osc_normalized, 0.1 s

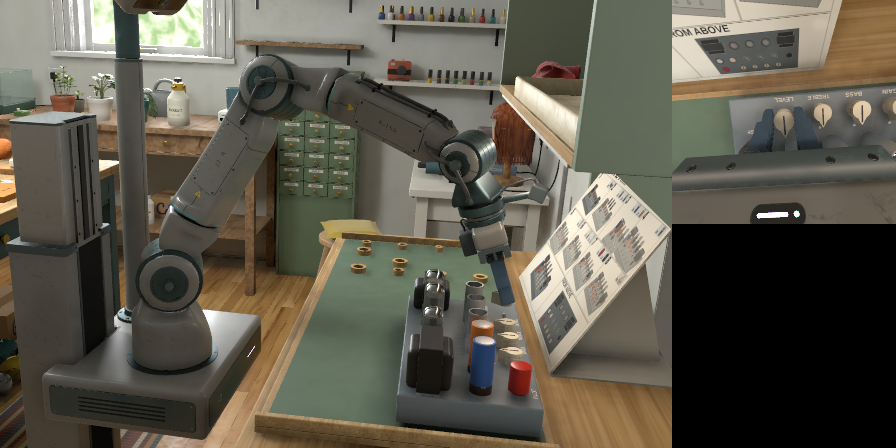R 642 -65 101, 35 1 -94, 3 -100 0, 23. Base. Camera 545 -1118 496, -16 95 -28, 98 17 4

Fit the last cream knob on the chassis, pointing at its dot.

[0.006, 0.001, -0.024, 0.000, 0.000, 0.000, 0.99, 0.000, 0.000, 0.000]
